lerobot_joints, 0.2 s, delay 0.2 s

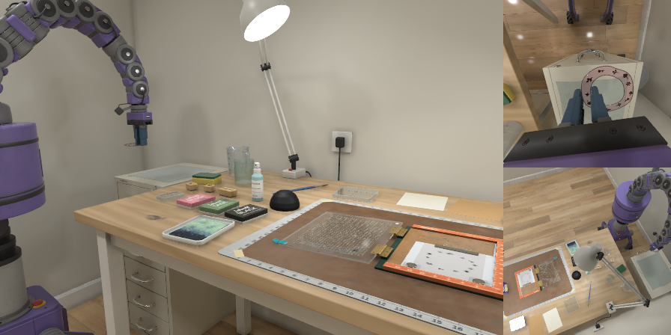R joints 8 16 -7 23 15 13 -21, 553 -21 139, 0 0 -100, -20 98 0, 18. Torso joints 105. Base. Camera -244 -1338 311, 73 65 -19, 66 -75 -2
{"j1.pos": 8.4, "j2.pos": 15.5, "j3.pos": -7.1, "j4.pos": 23.4, "j5.pos": 15.4, "j6.pos": 13.3, "j7.pos": -21.5, "grip.pos": 19, "t1.pos": 105.2, "forward.pos": 0.0, "left.pos": 0.0, "turn_left.pos": 0.0}

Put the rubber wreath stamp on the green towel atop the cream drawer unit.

{"j1.pos": 12.8, "j2.pos": 20.0, "j3.pos": -9.4, "j4.pos": 17.5, "j5.pos": 12.5, "j6.pos": 16.3, "j7.pos": -16.1, "grip.pos": 0, "t1.pos": 105.2, "forward.pos": -0.2, "left.pos": 0.0, "turn_left.pos": 0.0}
